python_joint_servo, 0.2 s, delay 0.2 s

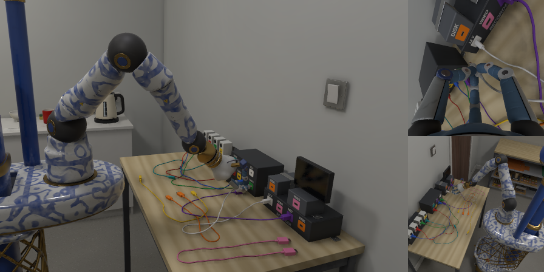R joints 59 44 38 121 -9 -18 150, 595 -172 92, 74 1 -67, -67 -2 -74, 5, tips 0 -8 143, 11 3 145, -12 3 145. Torso joints 513. Base. Camera 59 -1051 547, 38 88 -27, 92 -39 4
arm.servo_j([1.022, 0.760, 0.667, 2.104, -0.158, -0.313, 2.614])
arm.gripper.move(0.005)
arm.move_thumb(0.000, -0.008, 0.143)
arm.move_index(0.011, 0.003, 0.145)
arm.move_middle(-0.012, 0.003, 0.145)
torso.move(0.513)
base.move(0.000, 0.000, 0.000)

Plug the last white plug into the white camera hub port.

arm.servo_j([0.702, 0.666, 0.570, 2.208, 0.130, -0.506, 2.626])
arm.gripper.move(0.000)
arm.move_thumb(0.000, 0.000, 0.138)
arm.move_index(-0.008, -0.004, 0.134)
arm.move_middle(0.007, -0.004, 0.134)
torso.move(0.512)
